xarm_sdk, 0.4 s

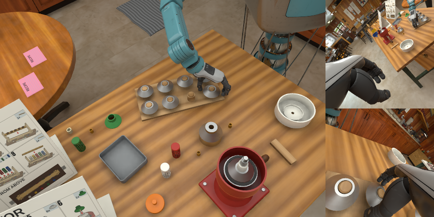R 294 -412 29, 0 1 -100, 43 90 1, 71, tips 15 4 124, 24 89 125, 7 90 126. L 474 262 337, 0 0 -100, -50 87 0, 28, tips 15 -26 124, 24 -68 125, 6 -68 125. Base. Camera 863 -625 788, -57 2 -82, 17 98 -10
right.set_servo_cartesian([293.7, -411.5, 29.4, 179.3, -0.1, 154.3])
right.set_gripper_position(629)
right.move_thumb(14.8, 3.6, 124.4)
right.move_index(23.8, 89.3, 125.4)
right.move_middle(6.6, 90.0, 125.6)
left.set_servo_cartesian([474.5, 261.9, 336.5, -180.0, -0.3, -149.9])
left.set_gripper_position(244)
left.move_thumb(15.3, -25.6, 124.4)
left.move_index(24.2, -67.8, 125.0)
left.move_middle(6.5, -68.4, 125.1)
base.move(0.0, 0.0, 0.0)

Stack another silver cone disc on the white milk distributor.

right.set_servo_cartesian([293.5, -411.5, 29.1, 179.3, -0.1, 154.3])
right.set_gripper_position(523)
right.move_thumb(14.8, 8.6, 124.4)
right.move_index(23.8, 83.0, 125.4)
right.move_middle(6.6, 83.9, 125.7)
left.set_servo_cartesian([474.5, 261.9, 336.5, -180.0, -0.3, -150.0])
